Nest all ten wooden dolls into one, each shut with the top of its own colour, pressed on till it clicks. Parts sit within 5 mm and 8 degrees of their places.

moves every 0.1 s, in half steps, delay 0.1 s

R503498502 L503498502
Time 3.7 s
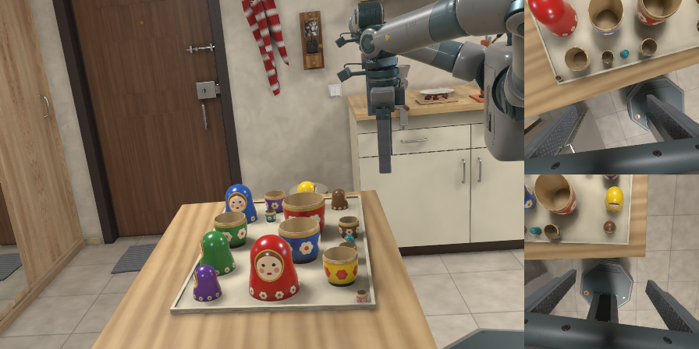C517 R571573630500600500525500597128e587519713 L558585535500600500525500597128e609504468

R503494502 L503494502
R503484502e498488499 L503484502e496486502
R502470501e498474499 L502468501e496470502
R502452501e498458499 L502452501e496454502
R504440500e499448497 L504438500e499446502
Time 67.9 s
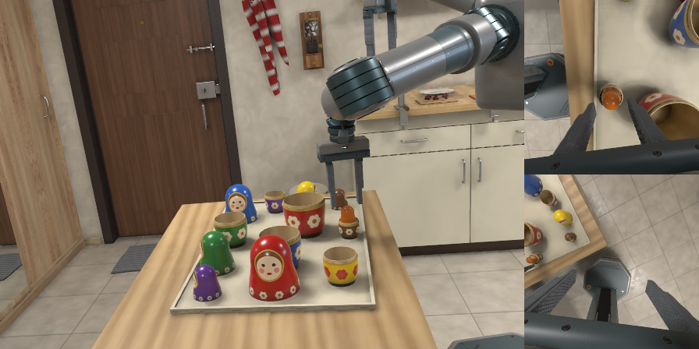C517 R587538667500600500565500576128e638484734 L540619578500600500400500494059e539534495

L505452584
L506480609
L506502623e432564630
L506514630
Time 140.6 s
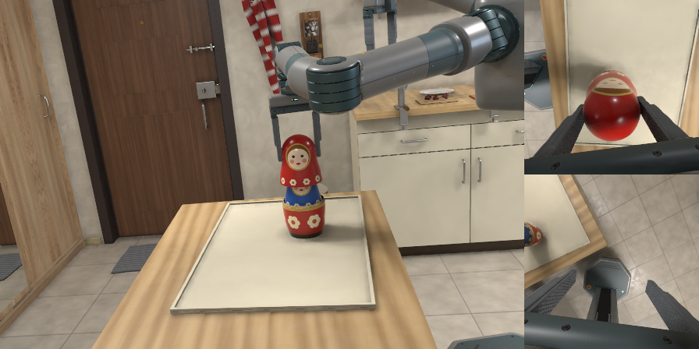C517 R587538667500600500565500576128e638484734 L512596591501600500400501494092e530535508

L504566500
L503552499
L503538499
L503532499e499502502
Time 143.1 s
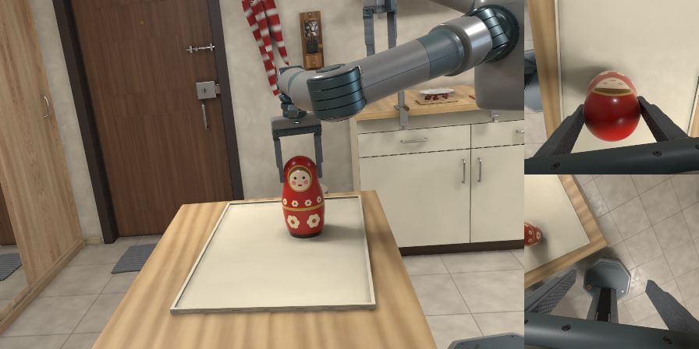C517 R587538667500600500565500576128e638484734 L512607591500600500400500494092e530537508

hold
hold
L503500499500500500526
hold
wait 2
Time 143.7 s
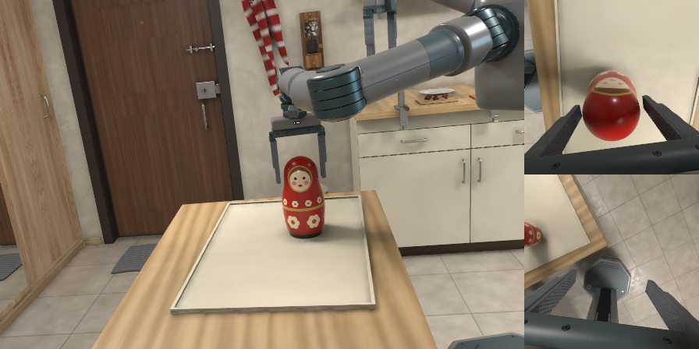C517 R587538667500600500565500576128e638484734 L512607591500600500400500494118e530537508

L504494500
L504468500
L504438500
L503402499
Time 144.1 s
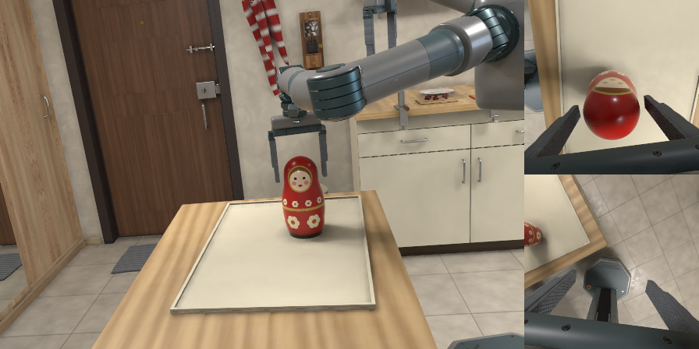C517 R587538667500600500565500576128e638484734 L512604591500600500400500494118e530536508

L502380501
L502366501
L502366501
L503380499
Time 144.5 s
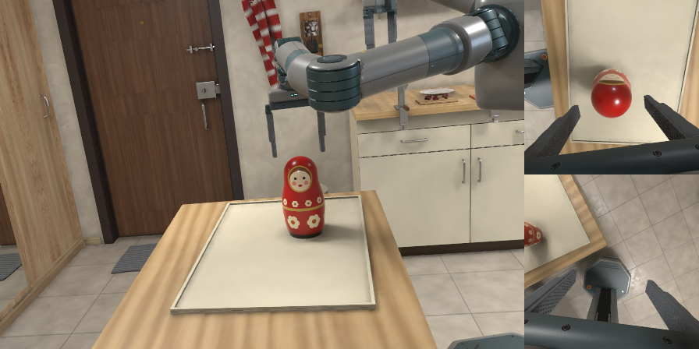C517 R587538667500600500565500576128e638484734 L512583591500600501400500494118e529531509

L503402499e486472522
L504436500
hold
hold
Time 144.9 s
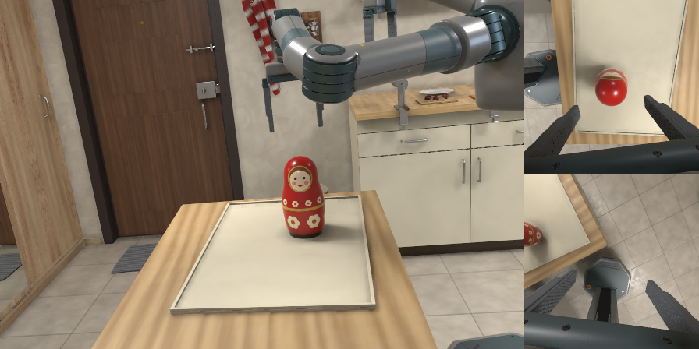C517 R587538667500600500565500576128e638484734 L512571591500600500400500494118e527528511

hold
hold
hold
hold
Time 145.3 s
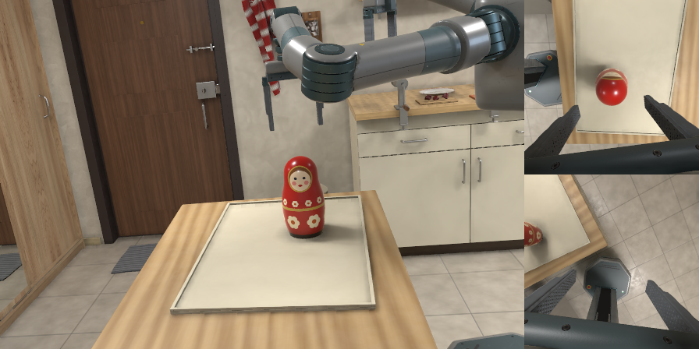C517 R587538667500600500565500576128e638484734 L512571591500600500400500494118e527528511

hold
hold
hold
hold
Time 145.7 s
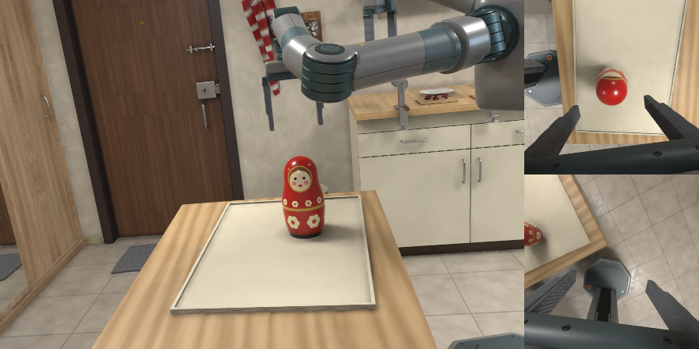C517 R587538667500600500565500576128e638484734 L512571591500600500400500494118e527528511

done
